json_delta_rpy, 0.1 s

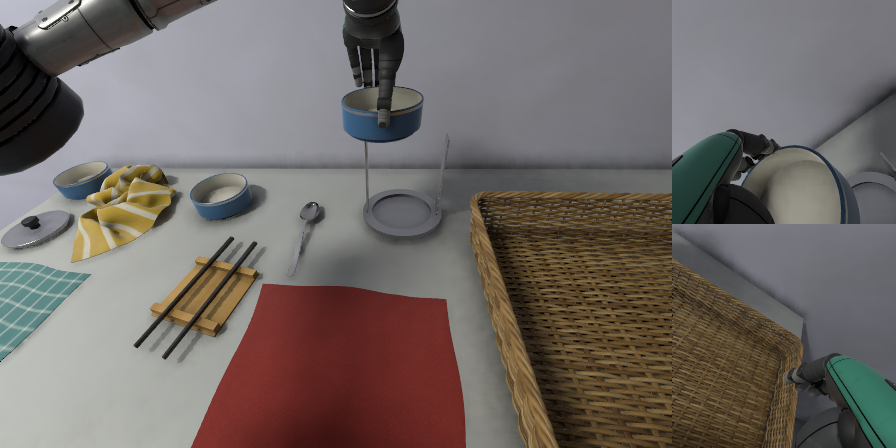R 390 -378 242, 0 0 -100, 100 1 0, 96, tips 15 -12 123, 21 106 124, 4 106 125, -13 107 122, -28 104 102. L 651 126 217, 1 0 -100, -98 -18 -1, 96, tips 16 21 119, 21 -110 122, 4 -109 125, -13 -104 122, -28 -101 104. Base. Head 20 26. Camera 200 31 370, 70 31 -64, 33 -94 -9

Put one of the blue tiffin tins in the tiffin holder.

{"left": {"position": {"x": -0.4, "y": 2.9, "z": 0.1}, "rotation": {"roll": 0.0, "pitch": 0.0, "yaw": 0.3}, "thumb": {"thumb_x": -1.5, "thumb_y": 0.1, "thumb_z": -0.2}, "ring": {"ring_x": 1.3, "ring_y": -0.6, "ring_z": -0.1}}, "base": {"forward": 0.0, "left": 0.0, "turn_left": -0.1}}
